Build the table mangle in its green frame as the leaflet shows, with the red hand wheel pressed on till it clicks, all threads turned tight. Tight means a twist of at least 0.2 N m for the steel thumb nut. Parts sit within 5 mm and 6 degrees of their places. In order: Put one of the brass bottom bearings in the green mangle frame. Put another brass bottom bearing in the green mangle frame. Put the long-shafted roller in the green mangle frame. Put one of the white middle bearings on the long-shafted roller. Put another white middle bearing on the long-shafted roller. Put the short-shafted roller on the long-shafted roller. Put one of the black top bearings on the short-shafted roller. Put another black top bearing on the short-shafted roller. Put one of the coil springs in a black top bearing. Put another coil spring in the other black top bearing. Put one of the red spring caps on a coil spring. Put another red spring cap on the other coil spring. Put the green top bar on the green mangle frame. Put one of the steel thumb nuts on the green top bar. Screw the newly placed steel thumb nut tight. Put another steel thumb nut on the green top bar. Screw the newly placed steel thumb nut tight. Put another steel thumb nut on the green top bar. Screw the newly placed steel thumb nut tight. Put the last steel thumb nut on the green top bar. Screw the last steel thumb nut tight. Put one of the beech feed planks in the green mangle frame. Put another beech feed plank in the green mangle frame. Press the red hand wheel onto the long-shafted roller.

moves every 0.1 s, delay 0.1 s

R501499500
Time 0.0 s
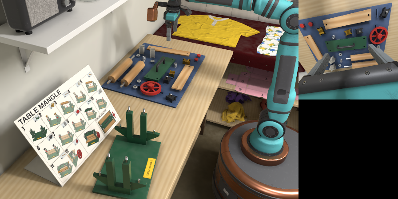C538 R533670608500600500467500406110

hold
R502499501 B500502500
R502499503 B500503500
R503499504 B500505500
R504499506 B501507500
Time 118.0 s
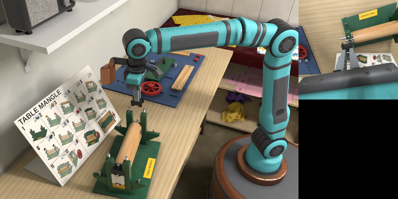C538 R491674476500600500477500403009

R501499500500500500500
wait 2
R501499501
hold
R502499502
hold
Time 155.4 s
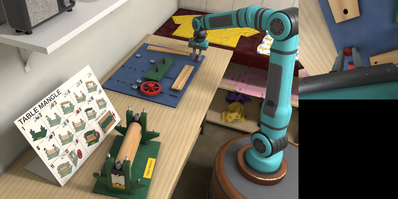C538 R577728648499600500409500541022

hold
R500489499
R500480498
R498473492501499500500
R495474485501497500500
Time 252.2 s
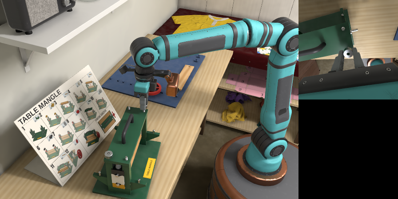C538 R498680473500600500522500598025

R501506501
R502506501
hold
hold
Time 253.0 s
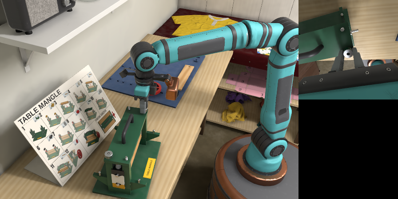C538 R498684473500600500525500597025

R501500500500556500500
R501500500500562500500
R501500501500564500500
R501500501500564500500
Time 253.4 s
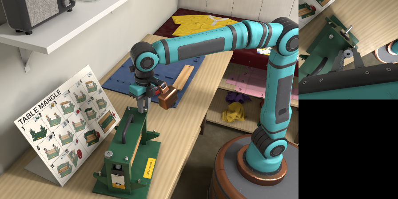C538 R498684473500600500577500564025

R501500501500564500500
R501500501500564500500
R501500501500564500500
R501500500500564500500
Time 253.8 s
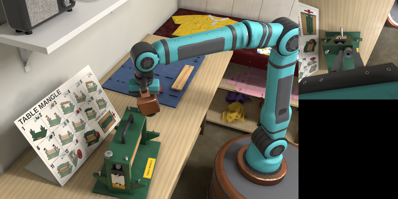C538 R498684473500600500598500481025

R501500500500564500500
R501500500500564500500
R501500501500563500500
R501500501500563500500
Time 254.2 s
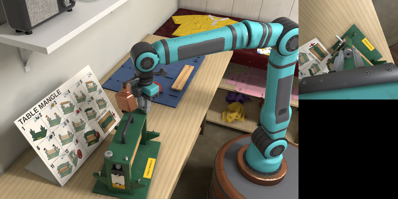C538 R498684473500600500556500417025

R501500501500564500500
R501500501500564500500
R501500500500564500500
R501500500500564500500
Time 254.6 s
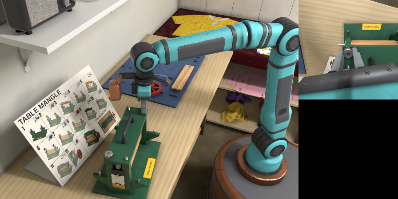C538 R498684473500600500492500400025

R501500500500564500500
R501500501500564500500
R501500501500564500500
R501500501500564500500
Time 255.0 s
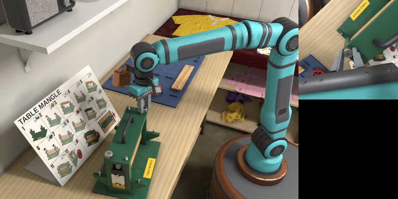C538 R498684473500600500418500443025

R501500501500564500500
R501500501500564500500
R501500501500564500500
R501500501500564500500
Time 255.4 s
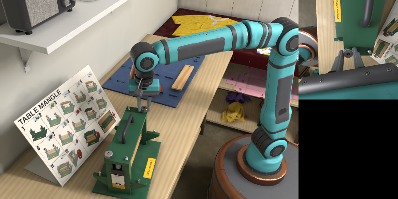C538 R498684473500600500400500508025

R501500501500563500500
R501500501500556500500
R501500501500544500500
R501500501500515500500
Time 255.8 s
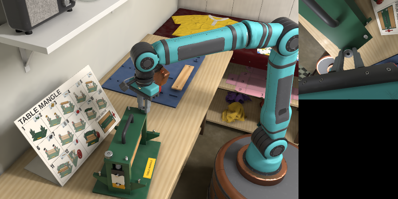C538 R498684473500600500433500575025

R501500501500485500510
R501500501500458500509
R501500501500443500500
R501500501500435500500
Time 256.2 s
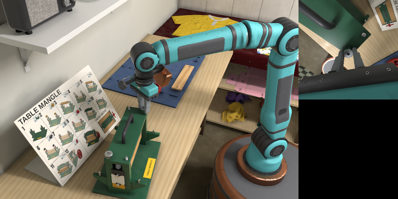C538 R498684473500600500425500566025

R501500501500433500500
R501500501500433500500
R501499500500433500500
R502498500500433500500
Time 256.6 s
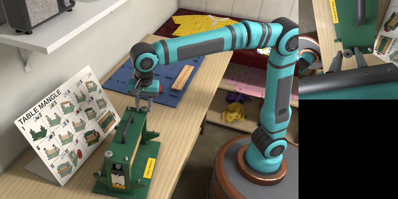C538 R498684473501600500400501500034

R501499500500433500500
R501499501500434501500
R501499501500434501500
R502498501500434501500
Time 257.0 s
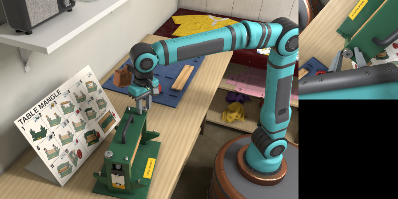C538 R498684473501600501432501426034

R502498500500433500500
R501498500499433500500
R501498500499433500500
R501498501499434500500
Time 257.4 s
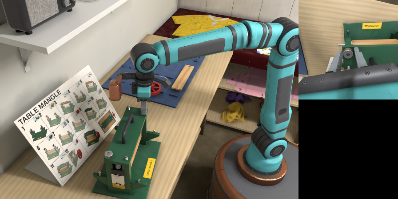C538 R498684473500600501508501400034

R502499501500434500500
R501499501500434500500
R501499500500433500500
R501498500500433500500
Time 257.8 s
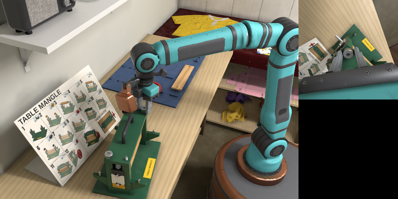C538 R498684473500600500579500438034

R502498501500433500500
R502498501500434500500
R501499501500434500500
R501499500500434500500
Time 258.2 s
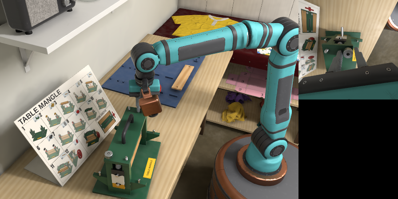C538 R498684473499600500599501516034

R501499501500433499500
R501498501500433499500
R501498501500435500500
R501499500500443500500
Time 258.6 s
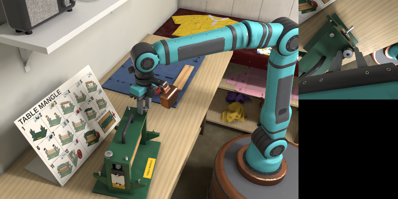C538 R498684473500600500555500583034

R502499500500454500500
R501499500500471500500
R501498501
hold
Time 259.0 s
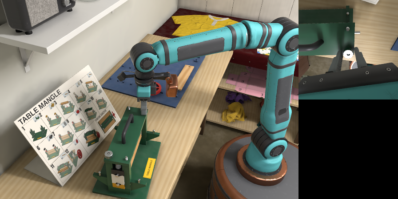C538 R498684473500600499497501600034

hold
hold
R501499500500514500479
R501499500500529500500
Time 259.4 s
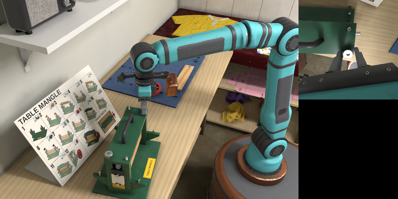C538 R498684473500600499495501600032

R502499501500547500500
R502499501500558500500
R502499500500565500500
R501499500500567500500
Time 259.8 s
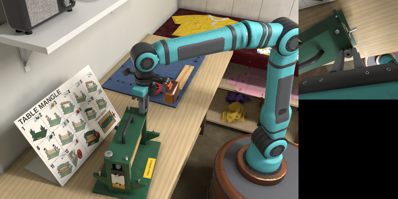C538 R498684473500600500551500586023

R501499500500567500500
R501499500500566500500
R501499500500566500500
R501499500500566500500
